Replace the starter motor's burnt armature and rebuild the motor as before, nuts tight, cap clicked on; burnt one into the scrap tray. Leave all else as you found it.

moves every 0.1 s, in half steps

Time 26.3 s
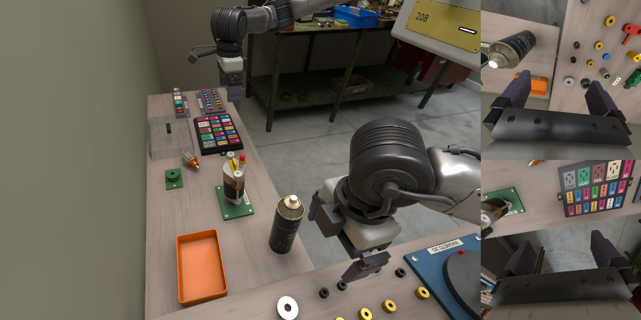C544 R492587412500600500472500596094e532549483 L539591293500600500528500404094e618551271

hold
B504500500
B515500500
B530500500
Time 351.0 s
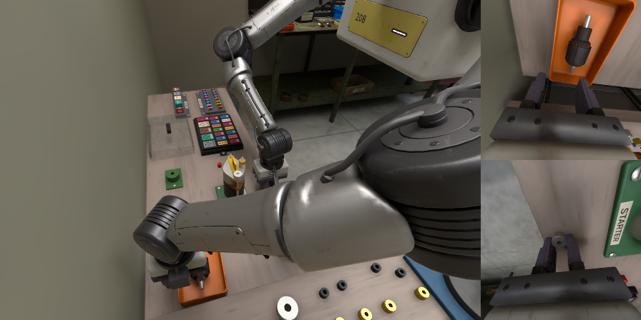C544 R524648370500600500404500472021e494563436 L474627293500600500597500524051e537532276

R500452500500486500500
R499426498502476499500e469446494
R498406499502466499500e464430491
R495398497500460500500e463422494
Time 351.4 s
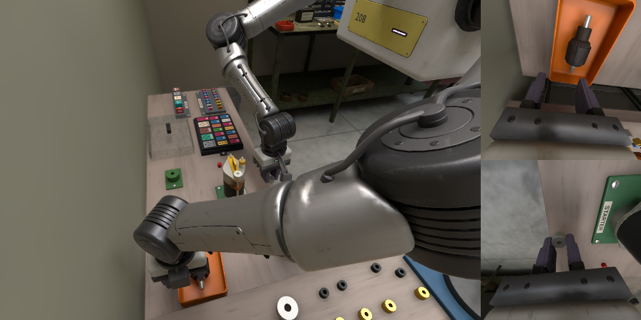C544 R524636370500600500409500459021e488553435 L474627293500600500597500524051e537532276

R489398499500460500500
R475402499500458500500
R455408496502458499500
R438420493502458499500
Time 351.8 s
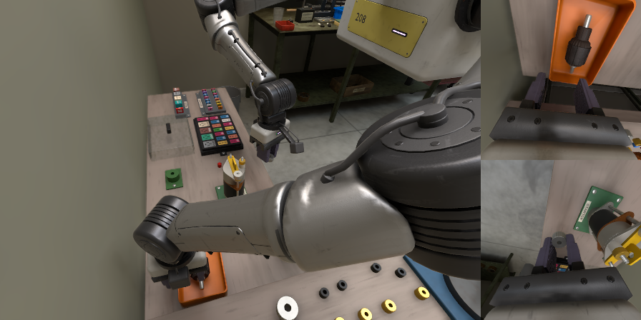C544 R518611370500600500429500430021e482535436 L474627293500600500597500524051e537532276

R425432492500458500500
R414446491500458500500
R410462492500456500500
R421492491500452500500
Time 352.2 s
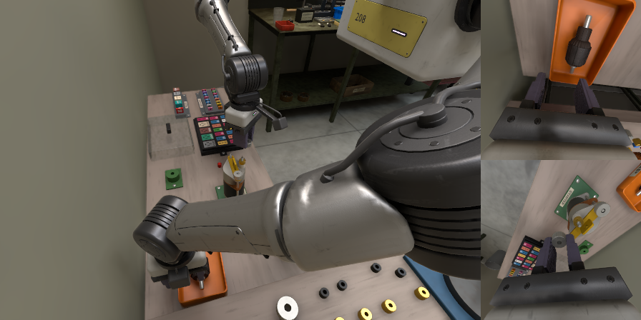C544 R501599368500600500455500411021e479522440 L474627293500600500597500524051e537532276

R438522494500452500500e500498500
R466540497500464500500
R487542497498478501500
R498528499498490501500
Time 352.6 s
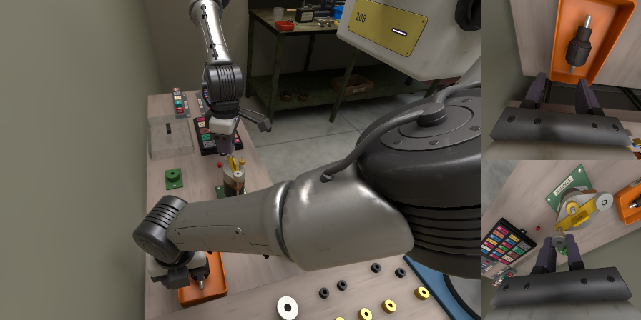C544 R492606367501600500481500402021e479524440 L474627293500600500597500524051e537532276

R500510500
hold
hold
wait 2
R500502500
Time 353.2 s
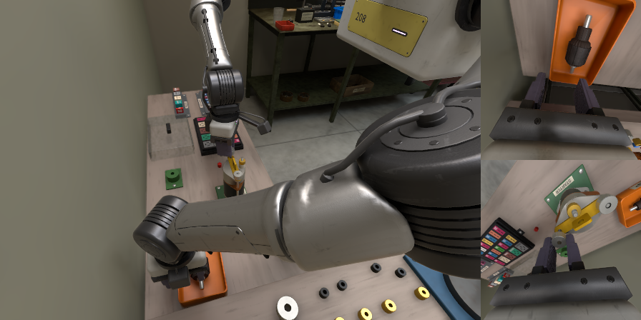C544 R492607367500600500482500402021e479525440 L474627293500600500597500524051e537532276

R500506500
R500510500
R500510500
R500510500
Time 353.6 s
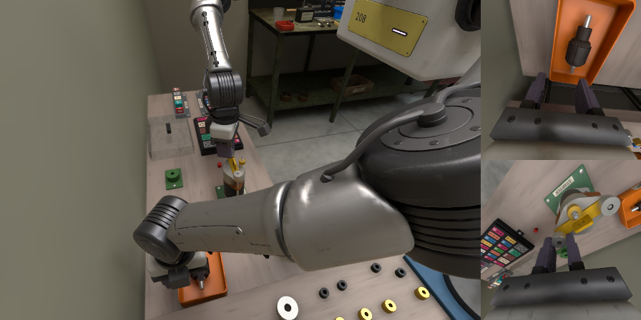C544 R492609367500600500482500402021e479526439 L474627293500600500597500524051e537532276

R500510500
R500508500
hold
R500502500
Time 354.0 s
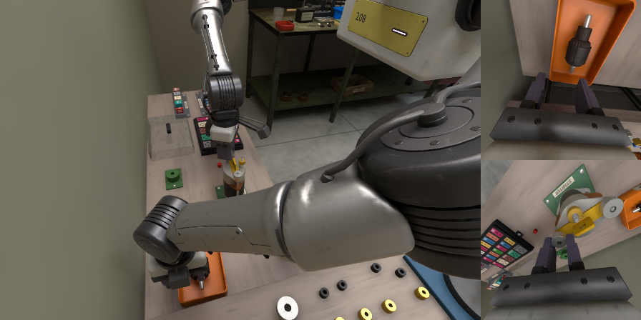C544 R492610367500600500482500402021e480527439 L474627293500600500597500524051e537532276

hold
hold
R502502506501548502500
R505502511501596502500e500510515
R508502512500614500500e501516512
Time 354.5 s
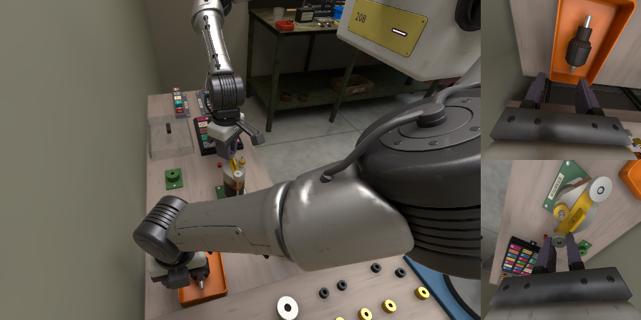C544 R492610368500600500440500420021e480529441 L474627293500600500597500524051e537532276

R509502510500616500500e502522516
R510502507500616500500e504526515
R512502505500616500500e505526511
R513502503500616500500e506528513
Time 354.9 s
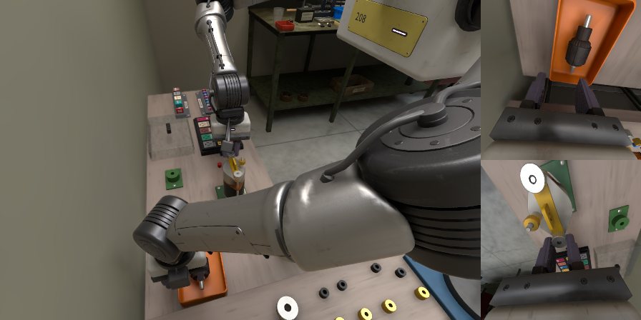C544 R495610369499600500400499495021e480533444 L474627293500600500597500524051e537532276

R513502501499616498500e507528509
R512502497499616498500
R511502495500608500510
R507502496500572500507
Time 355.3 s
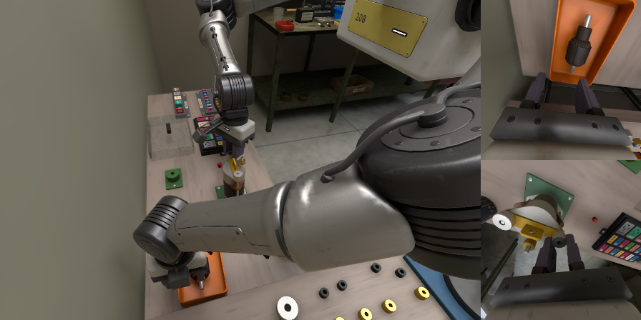C544 R497610368499600500428499569021e482540445 L474627293500600500597500524051e537532276

R502502499499522498500
R497502503499460498500
R491500505500410500500e491472498
R489500505500388500500e490466494
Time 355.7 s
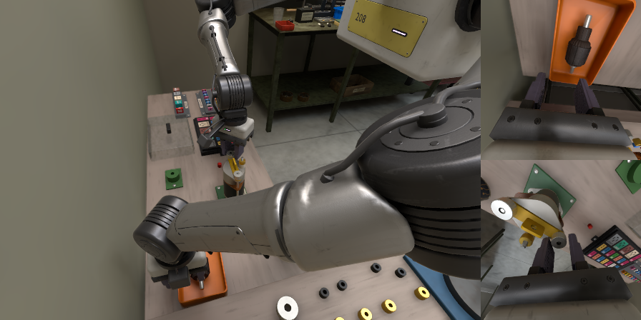C544 R496611369500600500411500546028e482538445 L474627293500600500597500524051e537532276

R488500503500384500500e492468492
R487500499500384500500e493472491
R489498497500384500500e495474489
R488498495500384500500e496474485
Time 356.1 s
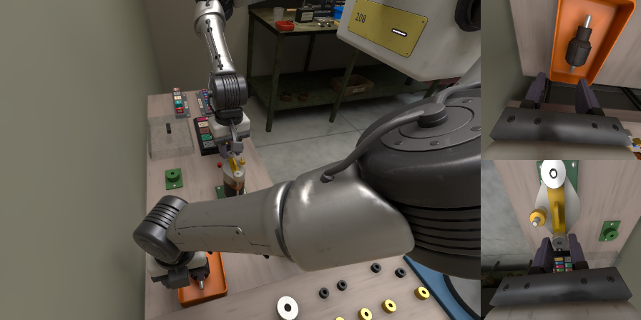C544 R494611369500600500408500461028e480532443 L474627293500600500597500524051e537532276

R490500493500384500500e497476482
R493500490500386500500e498480480
R495500489500392500472e499484482
R496500493500428500500
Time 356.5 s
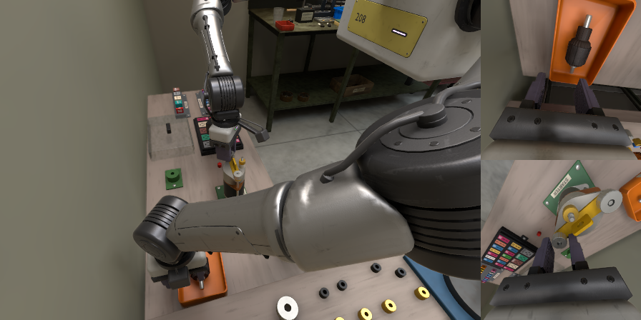C544 R492611367500600500476500403028e480528439 L474627293500600500597500524051e537532276

R499500498500478500500
R501500504500542500500
R505500509500590500500
R507500510500612500500e501516518
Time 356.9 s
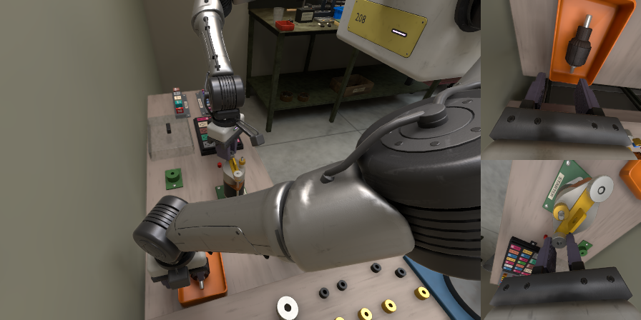C544 R492611368500600500440500420021e480529441 L474627293500600500597500524051e537532276

R509500510500616500500e502518516
R510500507500616500500e502518516
R512500505500614500500
R513500503500616500500
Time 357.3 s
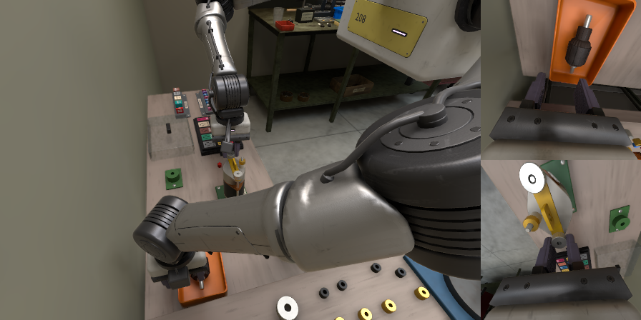C544 R495611369500600500400500495021e480533444 L474627293500600500597500524051e537532276

R513500501500616500500
R512500497500614500500e508528506
R511500495500608500510e507524502
R505500496500572500507
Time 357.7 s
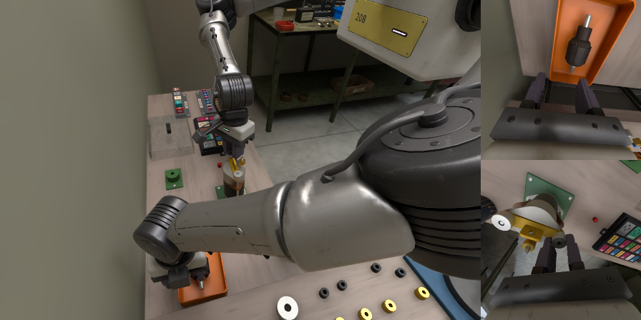C544 R497611369500600500424500565021e482540445 L474627293500600500597500524051e537532276

R502500499500522500500
R497500503500460500500
R491500507500408500500
R487500506500388500500e491466496
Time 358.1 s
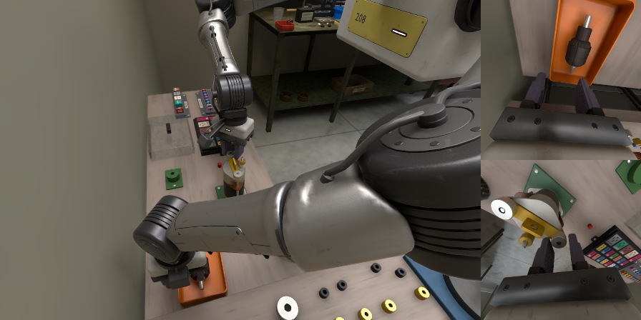C544 R496611369500600500407500536028e482539445 L474627293500600500597500524051e537532276

R488500503500386500500e492466492
R487500499500384500500e493470490
R489500497500384500500e494472487
R488498495500384500500
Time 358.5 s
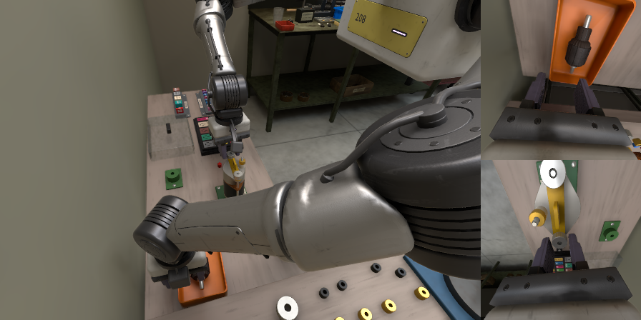C544 R493611369500600500413500451028e480532443 L474627293500600500597500524051e537532276

R490498493500384500500
R493500490500384500500
R495500489500392500472e498478480
R496500493500430500500
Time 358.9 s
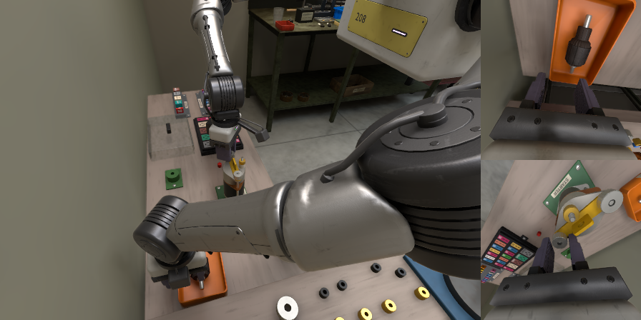C544 R492611367500600500476500403027e480527439 L474627293500600500597500524051e537532276

R499500498500478500500
R504500505500540500500
R505500511500592500500
R510500512500614500500
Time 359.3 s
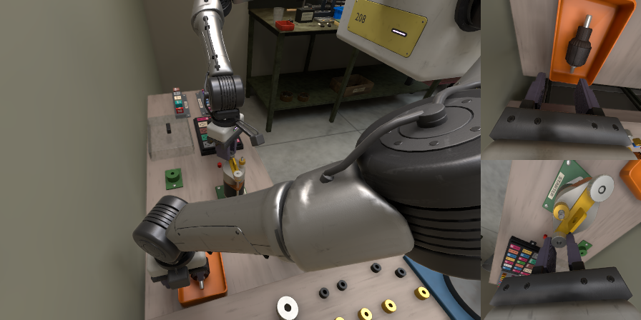C544 R492611368500600500440500420021e480529440 L474627293500600500597500524051e537532276

R511500509500618500500e502520516
R512500507500616500500e503518512
R514500504500616500500e504522513
R513500501500616500500e505526511
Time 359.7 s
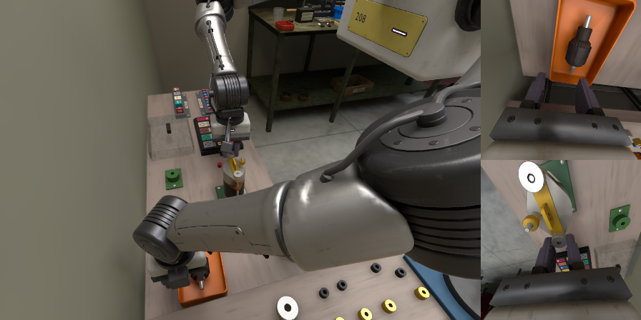C544 R495611370500600500400500496021e480533444 L474627293500600500597500524051e537532276

R512500499500614500500e507528509
R512500497500616500500e508530506
R511500495500610500510e509532504
R505500496500570500507e506520500
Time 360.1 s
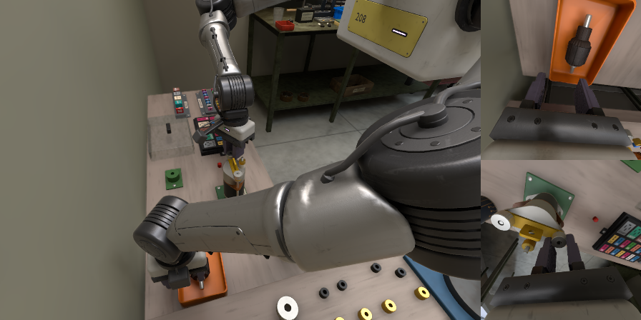C544 R497611369500600500428500570021e482540445 L474627293500600500597500524051e537532276

R499500498500522500500
R495500504500460500500
R491500507500408500500
R489500505500388500500e491468496
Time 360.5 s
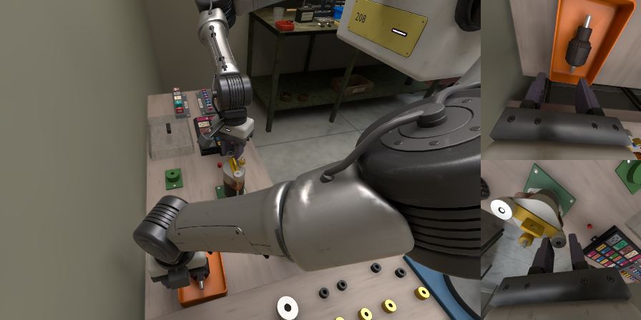C544 R496611369500600500407500536028e482538445 L474627293500600500597500524051e537532276

R488500503500386500500e491466490
R487500499500384500500e493470490
R489500497500384500500e495474489
R490500494500384500500e496476487
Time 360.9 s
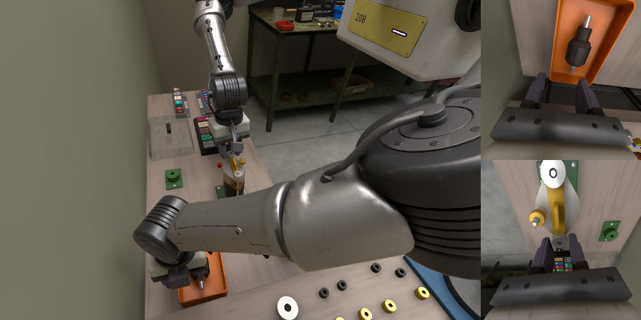C544 R493611369500600500413500451028e480532443 L474627293500600500597500524051e537532276

R490500493500384500500e497476482
R491500490500386500500
R495498489500392500472
R498500492500428500500
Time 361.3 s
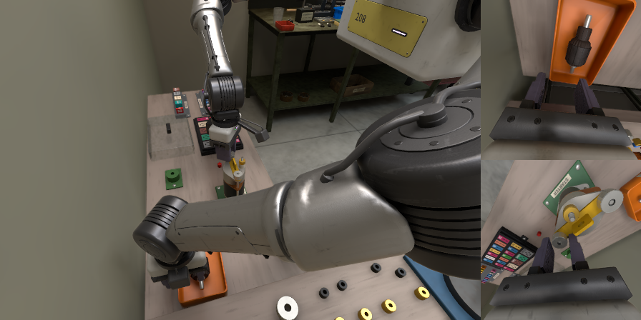C544 R492611367500600500476500403028e480528439 L474627293500600500597500524051e537532276

R499500498500470500500
R500500500500492500500
hold
hold
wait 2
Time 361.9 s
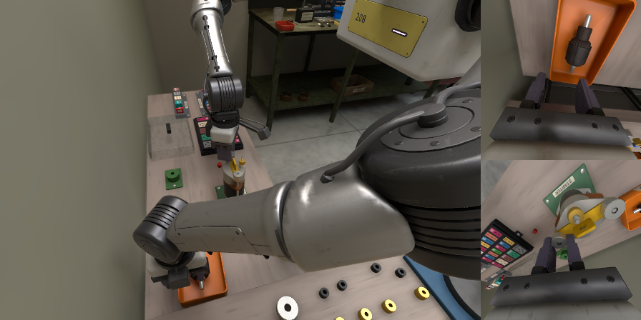C544 R492611367500600500483500402021e480527439 L474627293500600500597500524051e537532276

R502500508500550500500
R505500511500598500500e500510515
R508500512500614500500e500512516
R509500510500616500500e502518520
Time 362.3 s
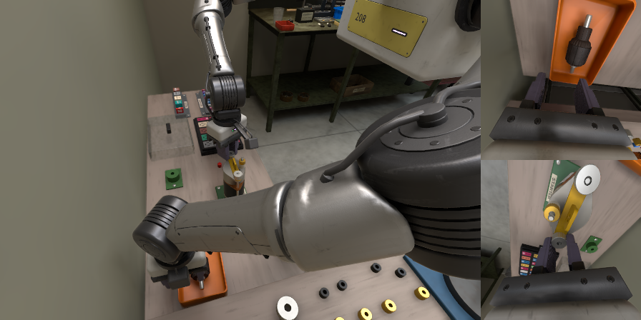C544 R493611369500600500424500435021e480529441 L474627293500600500597500524051e537532276

R511500509500616500500e504524513
R512500505500616500500e504524513
R513500503500616500500e505526511
R513500501500616500500e507528510
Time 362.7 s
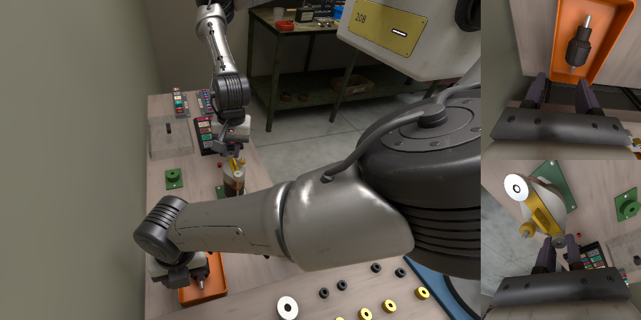C544 R495611369500600500400500507021e481535444 L474627293500600500597500524051e537532276

R512500497500614500500e508530508
R509500495500608500510e507528504
R506500498500570500507
R502500499500522500500
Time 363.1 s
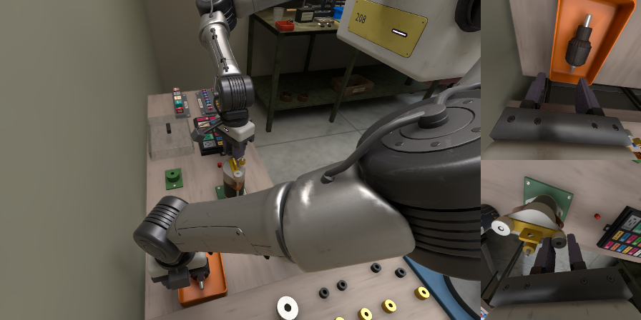C544 R497611369500600500431500573028e482540445 L474627293500600500597500524051e537532276

R497500503500460500500
R491500505500408500500
R489498505500388500500e491466496
R488500503500386500500e492466492
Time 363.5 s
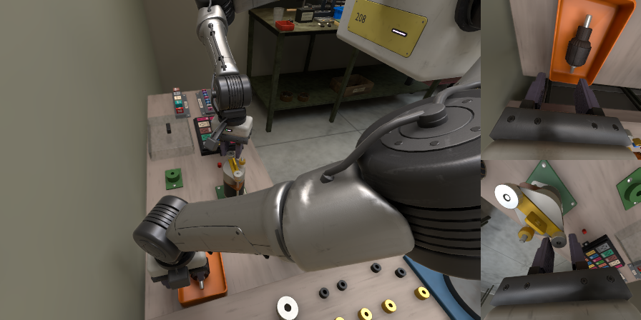C544 R495611370500600500401500515028e481536445 L474627293500600500597500524051e537532276

R487500499500384500500e494472487
R489500497500384500500e495474489
R488500495500384500500e496476487
R490500493502384499500e498480484
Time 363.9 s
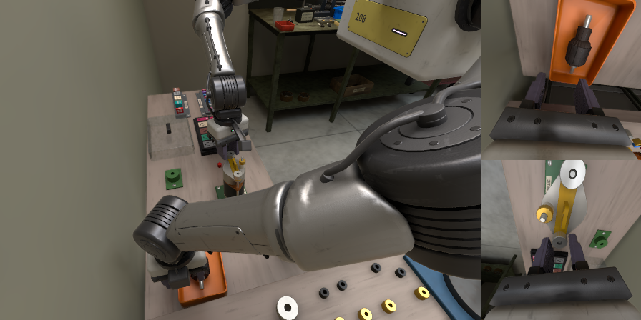C544 R493611369500600500419500442028e480530442 L474627293500600500597500524051e537532276

R493500490500384500500e498480480
R495500489500392500472
R496498495500430500500
R499498498500478500500
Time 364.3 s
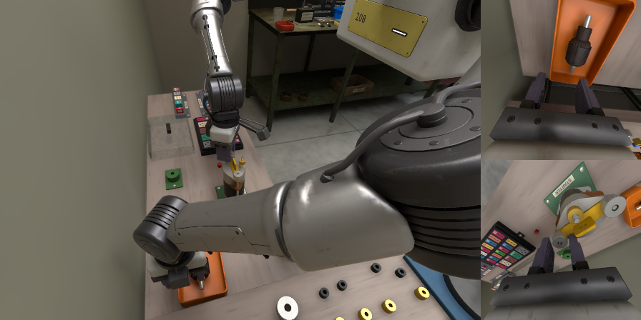C544 R492611367500600500479500402028e480527439 L474627293500600500597500524051e537532276

R501500504500540500500
R505500509500590500500
R508502512500612500500e501516518
R509502510500616500500e502518514
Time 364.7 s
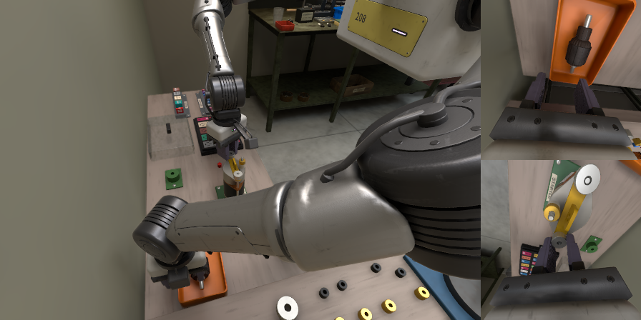C544 R493611369500600500424500435021e480529441 L474627293500600500597500524051e537532276

R510502507500616500500e502520516
R512502505500616500500
R513502503500616500500
R513502501500616500500
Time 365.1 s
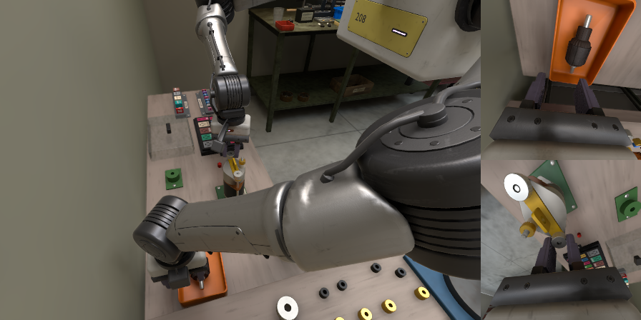C544 R495611369500600500402500518021e481535444 L474627293500600500597500524051e537532276

R512502497500614500500e507526509
R509502495500608500510e507524502
R505502496500570500507
R502502499500522500500
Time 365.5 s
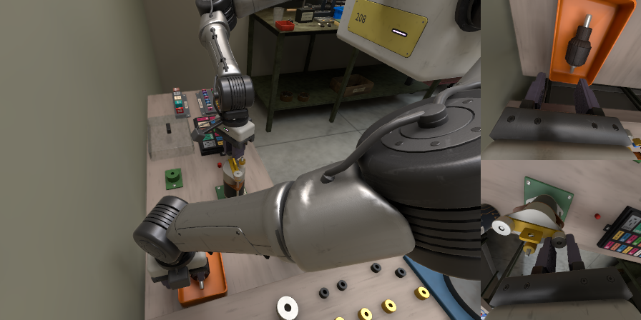C544 R497611368500600500430500572021e482540445 L474627293500600500597500524051e537532276

R495502505500460500500
R491502507500410500500
R489498505500388500500e492468492
R488498503500384500500e491464490
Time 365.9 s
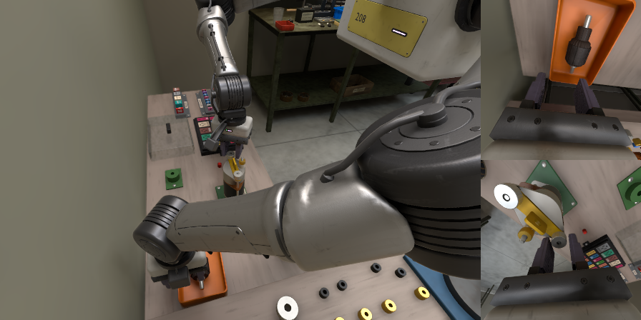C544 R495611370500600500401500515028e481536445 L474627293500600500597500524051e537532276

R487500499500384500500e493470490
R489500497500384500500e495474489
R488500493500384500500e496476487
R488500493500386500500e498478484
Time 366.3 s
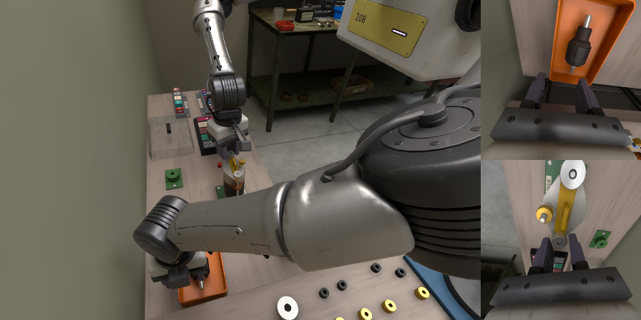C544 R492611369500600500426500433028e480530442 L474627293500600500597500524051e537532276

R493500491500386500500e498480480
R495498489500392500472
R496500493500428500500
R499500498500478500500
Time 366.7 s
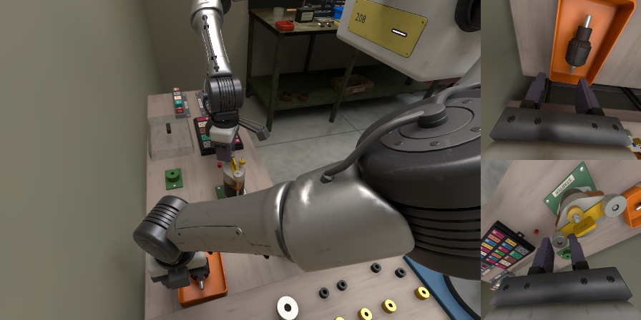C544 R491611367500600500480500402028e480527438 L474627293500600500597500524051e537532276

R504500505500540500500
R505500509500590500500
R508500512500612500500e500514516
R510500512500618500500e501514518
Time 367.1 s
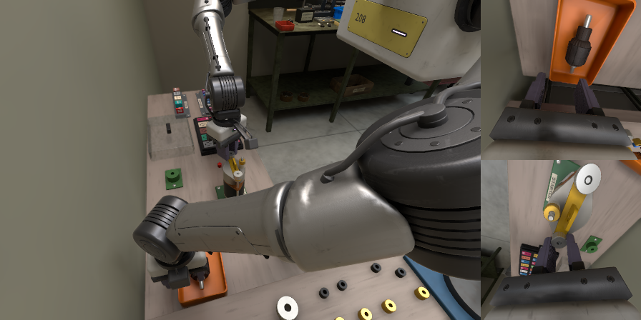C544 R493611369500600500424500435021e480529441 L474627293500600500597500524051e537532276

R512500507500618500500e503522518
R512500505500616500500e504524513
R513500503500614500500e505526511
R513500501500614500500e507528510
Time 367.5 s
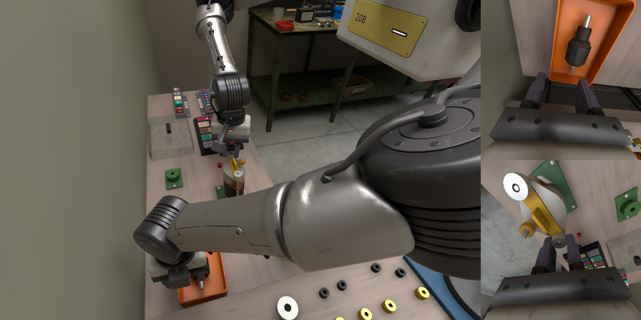C544 R495611369500600500402500517021e481534444 L474627293500600500597500524051e537532276

R512500497500616500500e508530506
R509500495500610500510e507528504
R505500496500570500507
R500500500500522500500
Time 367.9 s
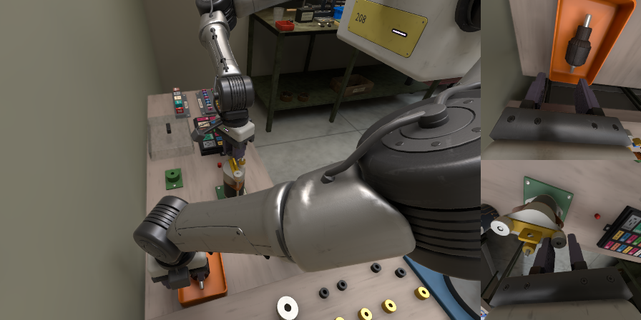C544 R497611369500600500431500573030e482540445 L474627293500600500597500524051e537532276

R497500503500460500500
R493500504500408500500
R489500505500388500500e492468494
R487500504500384500500e492466492
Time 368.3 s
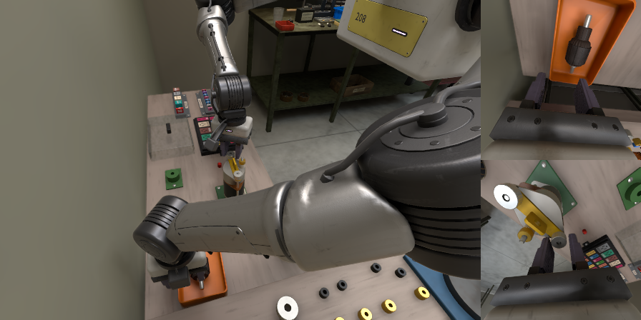C544 R495611370500600500401500515028e481536444 L474627293500600500597500524051e537532276

R487500499500384500500e493470490
R489500497500384500500e495474489
R488500495500386500500e496476487
R490500493500386500500e498478484
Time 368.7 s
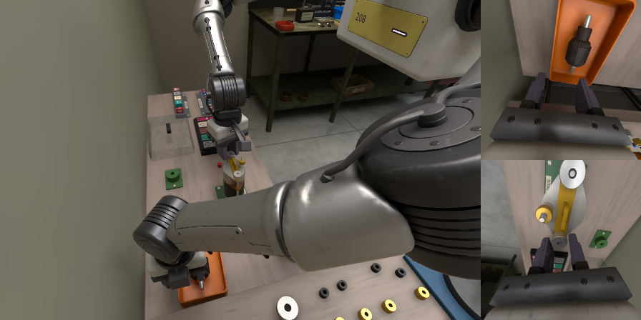C544 R492611369500600500425500433028e480530442 L474627293500600500597500524051e537532276

R493500490500384500500e498480480
R495498489500392500472
R496500495500430500500
R499500496500470500500
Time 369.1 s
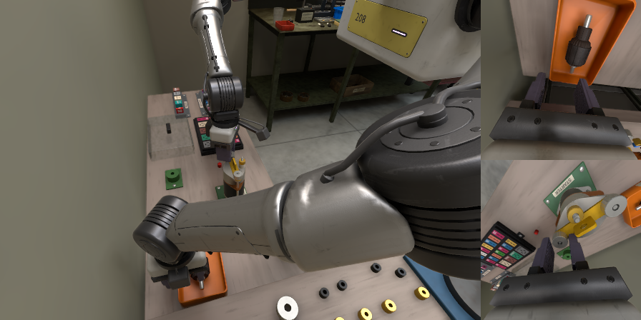C544 R491611367500600500480500402028e479527439 L474627293500600500597500524051e537532276

R500500500500490500500
hold
hold
hold
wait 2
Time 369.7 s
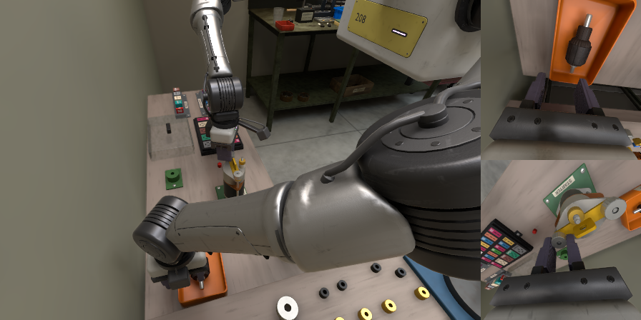C544 R491611367500600500483500401021e480527438 L474627293500600500597500524051e537532276

R504500507500550500500
R506500513500600500500e500512515
R510500512500618500500
R511500511500618500500
